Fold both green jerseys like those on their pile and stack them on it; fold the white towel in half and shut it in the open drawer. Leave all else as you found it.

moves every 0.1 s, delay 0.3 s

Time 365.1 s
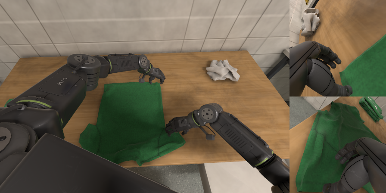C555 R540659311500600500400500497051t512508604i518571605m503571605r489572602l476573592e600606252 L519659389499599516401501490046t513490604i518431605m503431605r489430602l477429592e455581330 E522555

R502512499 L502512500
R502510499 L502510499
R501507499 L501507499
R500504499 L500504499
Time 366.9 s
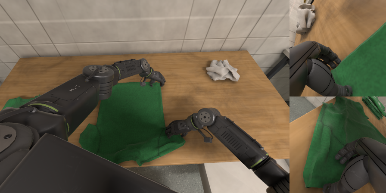C555 R540667311500600500400500497051t512508604i518571605m503571605r489572602l476573592e597608251 L521667390499599515401501490046t513490604i518431605m503431605r489430602l477429592e466588326 E522555

R499502500i500499500m500499500r500499500l501499500 Lt500493500i500503500m500502500r500507500l500506500
Rt500502500i500497500m500497500r500497500l500498500 L498501498t500487499i499507499m500504499
R498502500t501510500i500495500r500495500l500495500 L497501498t501477496i499512499m500506499
R498501499t501521497i500490499m500495500 L497501498t503471492i499516497m501509498r500503500l500503500
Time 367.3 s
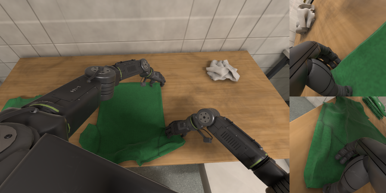C555 R540667311500600500400500497051t512508604i518571605m503571605r489571602l477573592e597608251 L521667390499599515401501490046t513490604i518431605m503431605r489431602l477429592e467588327 E522555

R498501499t503532492i499483498m500492499r500496500l500496500 L498500498t502479494i500512498m501508499r500504500l500505500
R498502499t502527491i499483497m500490498r500495500l500495500 L497500498t501492498i500507499r500505500l500506500
R498501499t501513496i500489498m500492499r500492500l500493500 Lt499505503i500499501m500501501r500503500l500503500
R498501499t499500501m500495500r500492500l500493500 L497500498t499514505i500495502m499498501r500499500l500499500
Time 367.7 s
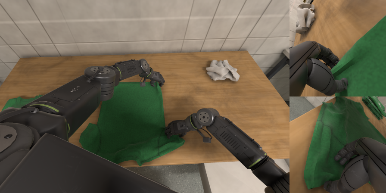C555 R540667312500600500400500497033t513521604i518565605m503567605r489566602l477567592e597609252 L520668390499599516401501490012t514466600i517444604m503439604r489438602l477436592e466588327 E522555

R498500499t499492504i500501501m500499501r500496500l500497500 L497500498t498519505i501492502m499496501r500497500l500497500
R498500499t499485505i500505501m500502501r500501500l500501500 L497500498i501493502m500498501r500498500l500498500
R498500499t499481505i500508502m500504502r500504500l500504500 L497501498t499512502i501493501
R497501499t499486504m500503502r500503500l500502500 Li500496501m500502500r500502500l500502500
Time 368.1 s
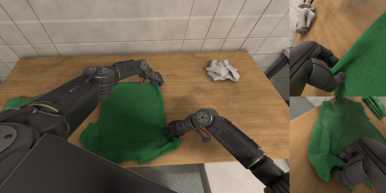C555 R539668312500600500400500497005t514538599i518553603m503558603r489558602l477560592e596609252 L519668390499599516401501490013t513469602i517446604m503441605r489441602l477439592e465588327 E522555

R497501499t499492502i500506502 L497501498
R497502499t500499500i500503501m500500501r500498500l500498500 L497501498t501501501i500500501m500503500r500503500
R497502500500500500500t500501500m500500502 L496501498t501495500i500502500m500501500r500505500l500505500
R497502500t500503500i500500501m500499501 Lt502483496i500508498m500504499
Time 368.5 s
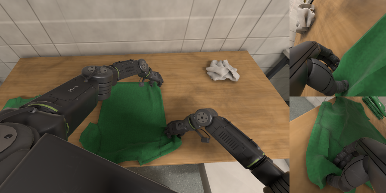C555 R538668312500600500400500497026t513520605i517558604m503559604r489561602l477563592e596609252 L519667390499599516401501490026t512480604i518442605m503440605r489440602l477438592e464588327 E522555

R497501499t500508498i500499500r500494500l500494500 L496502498t504472490i500516495m500507497r500505500l500505500
R497501499t501517496i500494499m500498499 Lt504471487i500517494m500509497l500503500
R497502499t502525491i500489497m500495498r500494500l500494500 L498500498t503481491i500512496r500503500l500503500
R497501499t503524490i500487496m500494498 L497499498m500505499r500503500l500503500
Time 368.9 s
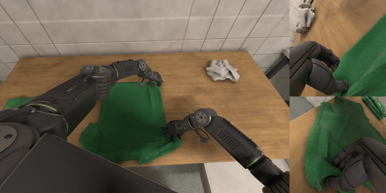C555 R537667312500600500400500497023t513521605i517557605m503556605r489559602l477561592e596609252 L518667390499599516401501490015t512472603i517445605m503443605r489445602l477443592e463588327 E522555

R497501499t502518491i500489496m500494498r500497500l500497500 L497500498i499511497m500505499r500503500l500503500
Rt502515493i499489497m500495499r500497500l500497500 L497501498t502485493m501506499r500503500l500503500
R497501499i499489496 L497501498l500503500
Rt502516492i499488496m501495499r500498500l500498500 Lt502484492i499513496r500502500
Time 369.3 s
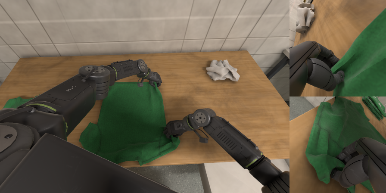C555 R536668311500600500400500497001t514538600i518551604m503552603r489553602l477554592e595609252 L517668390499599516401501490001t514462600i518449603m503448603r489449602l477447592e462588327 E522555

R497502500t503517491i500487495m501494498r500498500l500498500 L496501499t502483491i499514495m500507498r500502500l500502500
R497502500i500486495r500498500 L496501499t502482491r500502500l500502500
R496501499t503518490m500494498l500498500 L495501499t502481490i500515494m500508497r500502500
Rt502519490i499486495m500494498 Li500516494
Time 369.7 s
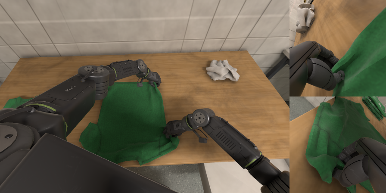C555 R536668312500600500400500497000t513538600i517551604m503551604r489550602l477552592e595609253 L517667390499599516401501490000t514462601i517449604m504449604r489451603l477450592e461588327 E522555

R497502499i499485495r500499500 L496501499t503480489l500501500
R497502499m500493498l500499500 L496501498
R497502499t503520489i499485494r500498500 L496501498m500508497r500501500
R497502499t503521489i499485494l500498500 Li500517494
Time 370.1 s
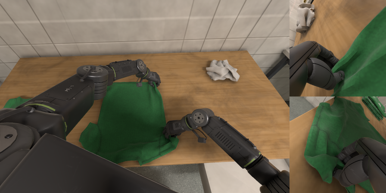C555 R535668311500600500400500497000t514538601i518550604m504550604r489548602l477550592e595610253 L516667390499599516401501490000t514462601i517449604m504449604r489453603l477452592e460588327 E522555

Rm501493497 L497501499l500501500
Ri499484493r500499500 Lm500509497
R499502499t503522488m501492497r500499500 Lt503479488i501517493r500501500
Ll500501500
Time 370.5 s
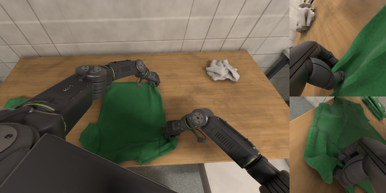C555 R534668312500600500400500497000t514538601i518550605m503549604r489546602l476548592e594610253 L515667390500599516401501490000t513462601i516449605m503450605r489454603l477452592e459588328 E522555

Lt503478488i500518493m501509496r500502500
Ri499483493r500499500l500499500
hold
R500501500 Ll500501500
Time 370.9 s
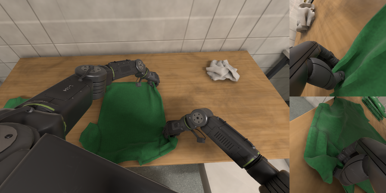C555 R534667311500600500400500497000t514538601i518550605m504549605r489545602l477547592e594610253 L515667390499599516401501489000t514462601i518450605m502450605r489455603l477453592e459588328 E522555

Lm501509496
L499501499
hold
Lt504477487
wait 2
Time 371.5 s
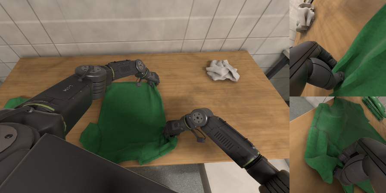C555 R534667312500600500400500497000t514538602i517551605m504549605r489545602l476546592e594610253 L515667390499599515401501490000t512463602i514450605m503451605r489456603l477455592e459588328 E522555

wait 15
R500498499 L499500499
R499494499 L499498499500500500500
R498487499 L499495499500500499500
R497482499 L498493499500501498500
R495478499 L498490498500501497500
R493477498 L498489498500501496500t503483492i503514495m501507497
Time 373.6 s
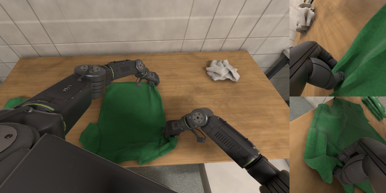C555 R534666311500600500400500497000t514539602i516551605m504549605r489545602l476546592e595609253 L515667389499599515401501490000t512463602i514450605m503451605r489456603l477455592e458588327 E522555

R492476499 L497489498499500496500t502492497i504510497m501504498
R491477499e504490509 L497490498499501496500i503509497
R489478499500500499500e505487513 L496490498499501495500
R487479499500500498500e503488514 L495490499500501495500m500505498
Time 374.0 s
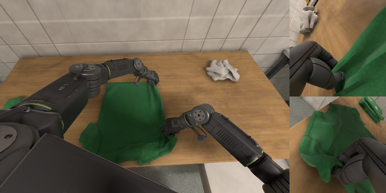C555 R532658311500600500400500497000t514539602i516551605m504549605r489545602l476546592e596608254 L514664389504599515401505491000t514463602i516450605m504451605r489456603l477455592e454587328 E522555

R484479499500500498500e499491515 L494491499500500495500
R481480499500500498500e498490517 L493491499500500495500
R479482498500500497500e497488519 L493492498499501494500
R479485498500500497500e494490519 L492492498499501494500
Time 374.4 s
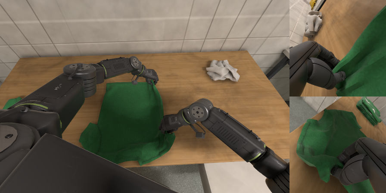C555 R528652311502600500400502497000t514539602i516551605m504549605r489545602l476546592e597605257 L513661389509599514401510492000t514463602i517450605m504450605r489456603l477455592e451586328 E522555

R479487498500500497500e491493517 L492494498499501494500
R477490499500500498500e490492518 L491494498500501494500
R476491499500500498500e489489520 L490495498500501494500
R475493498501500497500e487491520 L490496498499501494500
